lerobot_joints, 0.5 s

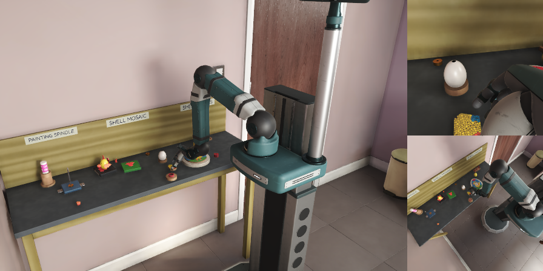R joints 80 61 121 -55 56, 191 -509 30, 57 -34 -75, -51 -86 0, 36, tips 15 12 124, 15 82 125, 7 44 74. Torso joints 719. Base. Camera 900 924 924, -48 -77 -42, -85 53 0
{"j1.pos": 79.5, "j2.pos": 61.3, "j3.pos": 120.5, "j4.pos": -55.0, "j5.pos": 55.7, "grip.pos": 38, "thumb_x.pos": 15.0, "thumb_y.pos": 11.6, "thumb_z.pos": 124.3, "index_x.pos": 15.1, "index_y.pos": 82.0, "index_z.pos": 125.5, "middle_x.pos": 6.5, "middle_y.pos": 43.8, "middle_z.pos": 73.8, "t1.pos": 718.8, "forward.pos": 0.0, "left.pos": 0.0, "turn_left.pos": 0.0}

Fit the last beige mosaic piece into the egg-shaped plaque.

{"j1.pos": 79.2, "j2.pos": 64.0, "j3.pos": 118.6, "j4.pos": -55.9, "j5.pos": 55.8, "grip.pos": 39, "thumb_x.pos": 15.2, "thumb_y.pos": 10.7, "thumb_z.pos": 124.3, "index_x.pos": 15.1, "index_y.pos": 82.0, "index_z.pos": 125.4, "middle_x.pos": 6.5, "middle_y.pos": 43.7, "middle_z.pos": 73.5, "t1.pos": 718.9, "forward.pos": 0.1, "left.pos": 0.0, "turn_left.pos": 0.0}
